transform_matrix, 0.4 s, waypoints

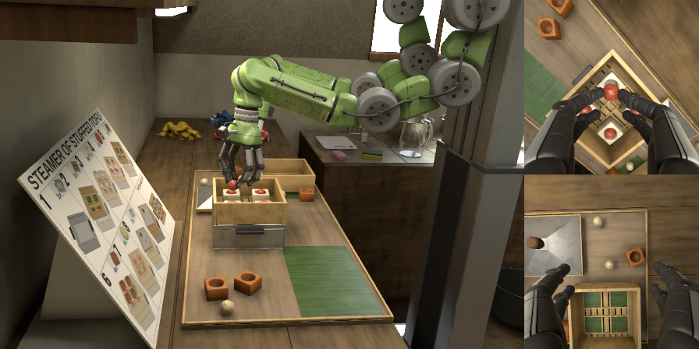R 514 -319 943, 29 0 -96, 0 -100 0, 119, tips 18 -67 147, 18 67 147, -18 67 147, -18 -67 147. L 568 98 958, 11 10 -99, 71 -70 0, 17, tips 18 15 146, 18 -18 148, -18 -24 147, -18 25 147. Base. Camera 643 1201 1369, -11 -93 -34, -99 11 4
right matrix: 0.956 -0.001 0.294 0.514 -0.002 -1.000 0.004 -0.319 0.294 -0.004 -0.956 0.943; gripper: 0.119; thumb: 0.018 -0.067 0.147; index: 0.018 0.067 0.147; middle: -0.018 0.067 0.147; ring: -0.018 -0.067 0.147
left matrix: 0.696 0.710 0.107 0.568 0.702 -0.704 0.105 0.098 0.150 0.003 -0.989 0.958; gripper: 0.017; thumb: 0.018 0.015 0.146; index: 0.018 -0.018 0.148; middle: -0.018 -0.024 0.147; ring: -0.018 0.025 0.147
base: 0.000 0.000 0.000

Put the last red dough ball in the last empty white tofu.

right matrix: 0.956 -0.001 0.294 0.514 -0.002 -1.000 0.003 -0.319 0.294 -0.003 -0.956 0.943; gripper: 0.118; thumb: 0.018 -0.066 0.147
left matrix: 0.696 0.710 0.107 0.568 0.703 -0.704 0.103 0.098 0.148 0.003 -0.989 0.944; gripper: 0.002; thumb: 0.018 0.005 0.142; index: 0.018 -0.001 0.142
